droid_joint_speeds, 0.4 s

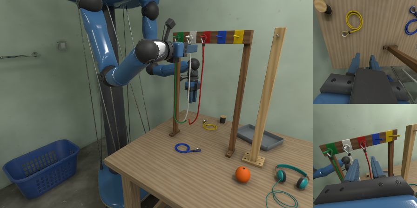R joints 12 20 100 92 -93 120, 554 -91 505, 15 99 0, 99 -15 0, 36. L joints 2 -5 110 4 -102 -10, 419 209 170, 6 -7 -100, -15 -99 6, 31. Torso joints 803. Base. Camera 928 -754 547, -60 72 -35, 77 64 -1

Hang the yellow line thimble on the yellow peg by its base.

[0.09, 0.01, -0.01, 0.05, -0.07, 0.00, 0.62, 0.42, 0.17, -0.49, 0.22, 0.30, -1.57, 0.68, 0.000, 0.000, 0.000, 0.000]
